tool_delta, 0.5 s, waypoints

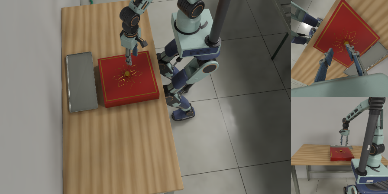R -76 1196 891, -1 100 -1, -43 -1 -90, 52. Base. Camera 1378, -1 88 48, 100 1 0

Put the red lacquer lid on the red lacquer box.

R505489494500501500499 B500500500
